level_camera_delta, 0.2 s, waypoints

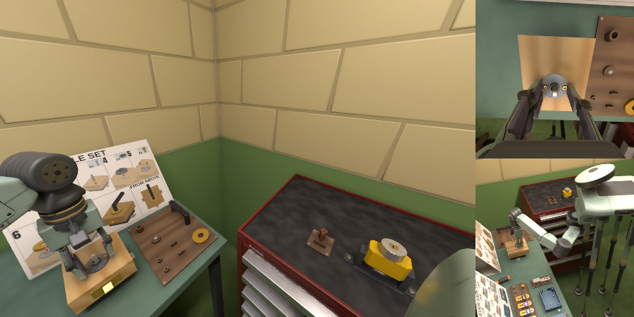R -347 385 246, 0 100 0, 62 0 78, 44. Base. Camera 475, 0 42 91, 100 0 0

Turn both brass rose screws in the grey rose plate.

R500495500500501500514 B500500500
